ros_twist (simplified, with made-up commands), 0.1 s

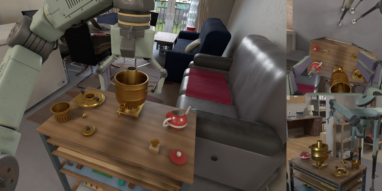R 432 -280 374, 0 0 -100, 0 100 0, 120. Base. Camera 101 -322 583, 83 3 -56, 8 -99 6

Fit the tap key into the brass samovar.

twist: {linear: {x: 0.000, y: 0.000, z: 0.000}, angular: {x: 0.00, y: 0.00, z: 0.00}}
gripper: {position: 0.120}
cmd_vel: {linear: {x: 0.138, y: -0.127}, angular: {z: 0.00}}
